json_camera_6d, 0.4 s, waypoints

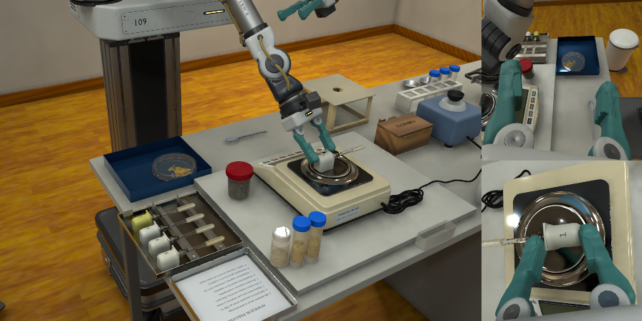R 159 -20 1029, 48 88 5, -75 44 -49, 33. L 116 -324 1135, -77 58 -26, -45 -20 87, 72. Camera 657, 3 -85 -53
{"right": {"position": [0.159, -0.020, 1.029], "rotation": [0.450, -0.195, -0.872, -0.753, 0.442, -0.487], "gripper": 0.033}, "left": {"position": [0.116, -0.324, 1.135], "rotation": [-0.450, -0.791, -0.414, -0.445, -0.203, 0.872], "gripper": 0.072}}

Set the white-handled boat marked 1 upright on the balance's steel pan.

{"right": {"position": [0.159, -0.017, 1.031], "rotation": [0.449, -0.195, -0.872, -0.753, 0.442, -0.487], "gripper": 0.027}, "left": {"position": [0.116, -0.324, 1.135], "rotation": [-0.451, -0.791, -0.413, -0.445, -0.202, 0.873], "gripper": 0.072}}
